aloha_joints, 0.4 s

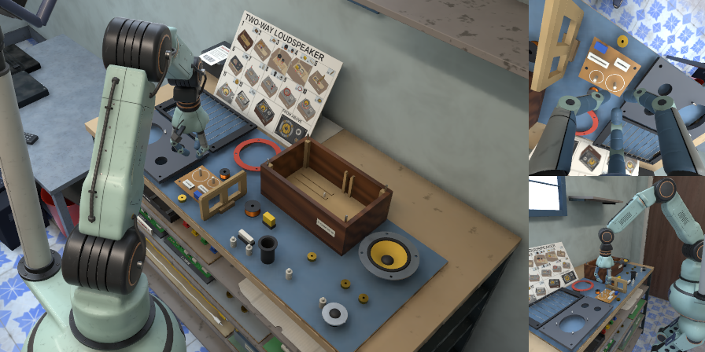R joints -37 29 101 -6 45 -49, 393 301 129, 0 0 -100, 0 100 0, 24, tips 0 -20 147, 17 10 146, -17 10 146. Torso joints 288. Base. Camera -233 -644 1115, 49 52 -70, 73 -68 0
[-0.641, 0.506, 1.760, -0.104, 0.781, -0.860, 0.17, 0.000, -0.020, 0.147, 0.017, 0.010, 0.146, -0.017, 0.010, 0.146, 0.288, 0.000, 0.000, 0.000]

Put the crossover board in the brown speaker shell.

[-0.630, 0.607, 1.721, -0.111, 0.717, -0.861, 0.17, 0.000, -0.020, 0.147, 0.018, 0.010, 0.146, -0.018, 0.010, 0.146, 0.288, 0.000, 0.000, 0.000]
